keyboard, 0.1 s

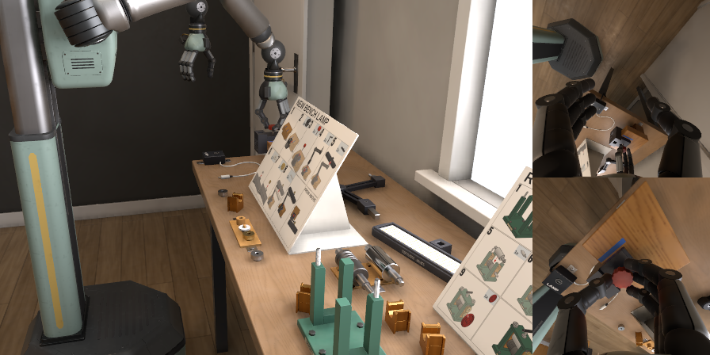R 20 426 1654, -1 100 -1, 93 0 -37, 26, tips 0 -21 144, 23 13 145, 0 23 147, -23 14 145. L -241 297 1872, -1 100 0, 71 1 70, 75, tips 0 48 145, 23 -45 147, 0 -45 147, -23 -45 147. Base. Camera 557, 0 35 94, 100 0 0

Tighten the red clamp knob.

R> x15
